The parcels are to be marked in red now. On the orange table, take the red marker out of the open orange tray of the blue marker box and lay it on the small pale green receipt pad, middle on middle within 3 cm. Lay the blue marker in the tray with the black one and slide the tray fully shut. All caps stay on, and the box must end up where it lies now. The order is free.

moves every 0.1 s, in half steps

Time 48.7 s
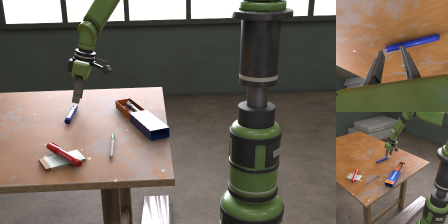C520 R423609568474597500502500400040

R493526499
R496522499
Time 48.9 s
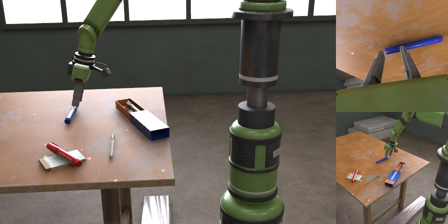C520 R422612568474597500502500400040

R496514499
hold
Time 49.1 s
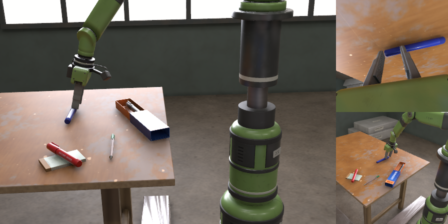C520 R422613568474597500502500400040

hold
hold
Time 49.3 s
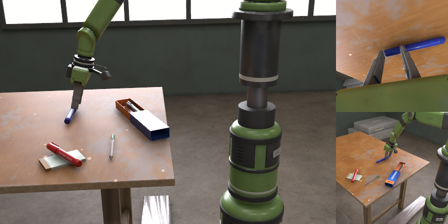C520 R422613568474597500502500400040

R502504501500500500488
hold
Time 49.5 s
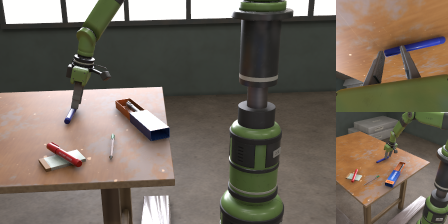C520 R422613568474596499502500400040

hold
hold
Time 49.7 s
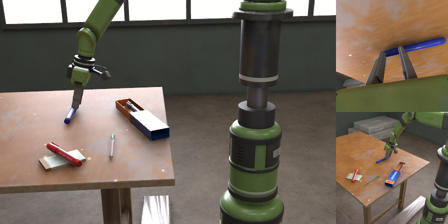C520 R422613568474597499502500400032

R500500500
hold
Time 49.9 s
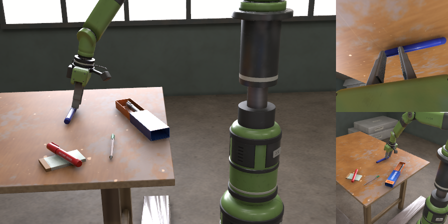C520 R422613568474597499502500400032

R500500500500500500495
hold
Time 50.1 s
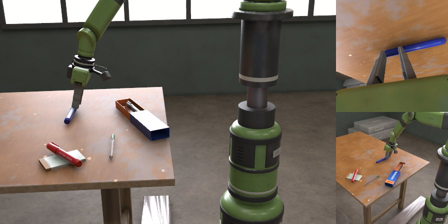C520 R422613568474597499502500400031

hold
R503488500501498498500
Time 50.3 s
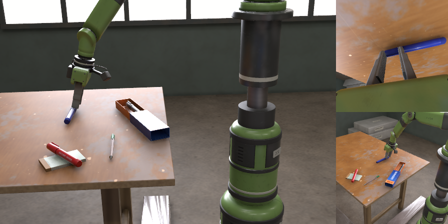C520 R422613568474597499502500400031

R511474502503496497500
R536454504509490492500
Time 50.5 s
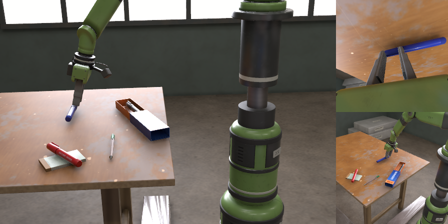C520 R423610568475597500504501400031

R566442509516484485500
R595440513522474477500
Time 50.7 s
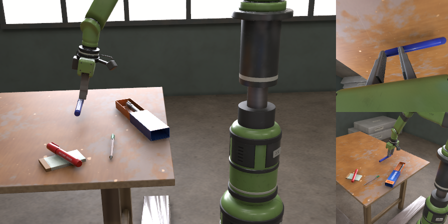C520 R430604569480598505511507401031

R612448514525470471500
R616464515525468471500
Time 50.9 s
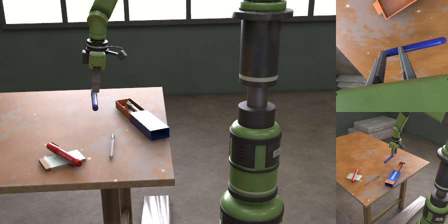C520 R441600571488599511522513403031

R610474516521468473500
R592490513515474479500
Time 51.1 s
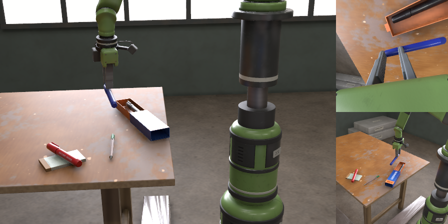C520 R452597572495599517534517407031

R567500508510480485500
R539508504506490490500
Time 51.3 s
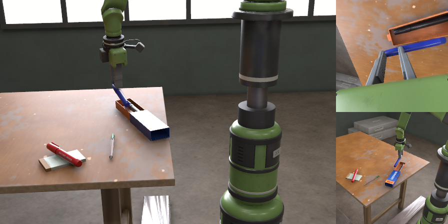C520 R458598573498598519540518410031

R521506503
R509506502501498496500
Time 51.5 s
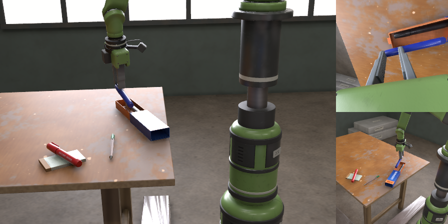C520 R459598573500598520541518410031

hold
R500500500
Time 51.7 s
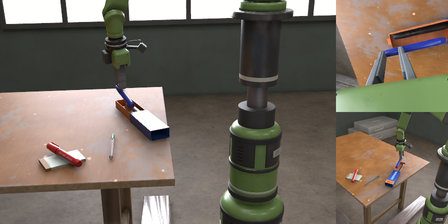C520 R459599573500598520541518411031

hold
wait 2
R500510497
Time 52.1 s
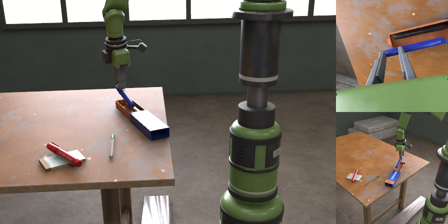C520 R459599573500598520541518411031

R502520494502502501500
R505530491
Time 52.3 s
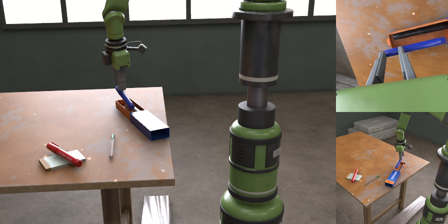C520 R459600573500598520541519411031

R506532490
R507530485497500500500
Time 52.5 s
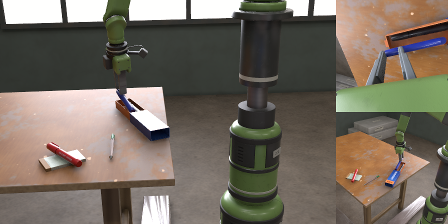C520 R460603572500598521540519411031

R508526481494500498500
R508522481488500495500
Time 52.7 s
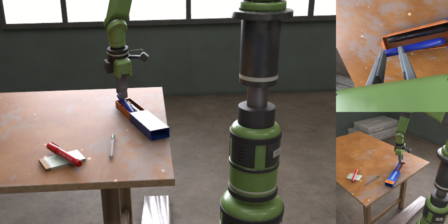C520 R461606570500598519541517410031

R509524484485500493500
R506526490481500492500
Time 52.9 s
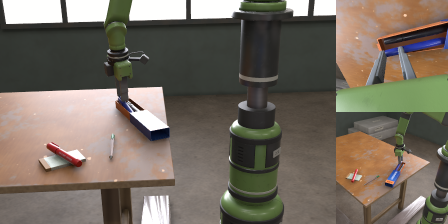C520 R462608568503599515541512410031

R504526493481500492500
R501522493482500493500
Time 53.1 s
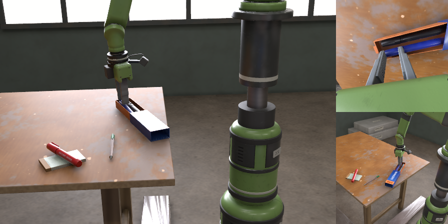C520 R462611567506600508541505409031

R503516490488500495500
R510510479
